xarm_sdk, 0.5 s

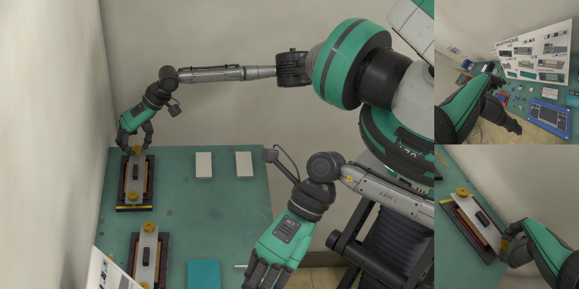R 257 -679 54, 0 0 -100, 91 -41 0, 28, tips 15 26 124, 24 68 125, 6 69 125, -10 40 65, -22 39 59. L 490 -36 314, 0 0 -100, -100 0 0, 96, tips 15 12 123, 21 -106 124, 4 -106 125, -13 -107 122, -28 -104 102. Base. Camera 1017 325 1183, -54 -51 -67, -68 73 1
right.set_servo_cartesian([257.0, -679.0, 54.1, 179.9, 0.2, 65.5])
right.set_gripper_position(247)
right.move_thumb(14.6, 25.6, 124.0)
right.move_index(24.2, 68.2, 125.4)
right.move_middle(6.1, 68.8, 125.1)
right.move_ring(-10.1, 40.0, 65.0)
right.move_little(-21.6, 39.1, 58.7)
left.set_servo_cartesian([490.1, -36.5, 313.6, 180.0, 0.0, -89.9])
left.set_gripper_position(850)
left.move_thumb(15.0, 12.0, 123.1)
left.move_index(21.1, -105.6, 124.2)
left.move_middle(4.0, -106.2, 125.3)
left.move_ring(-12.6, -106.9, 121.5)
left.move_little(-28.1, -104.4, 102.2)
base.move(0.0, 0.0, 0.0)

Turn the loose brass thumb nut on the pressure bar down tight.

right.set_servo_cartesian([256.8, -680.1, 54.3, 179.3, 0.2, 71.7])
right.set_gripper_position(62)
right.move_thumb(15.5, 33.2, 123.1)
right.move_index(23.3, 62.2, 124.9)
right.move_middle(6.0, 63.9, 124.4)
right.move_ring(-10.2, 40.1, 63.9)
right.move_little(-20.7, 39.1, 57.5)
left.set_servo_cartesian([490.3, -36.5, 313.6, 180.0, 0.0, -89.9])
base.move(-0.1, 0.0, 0.0)
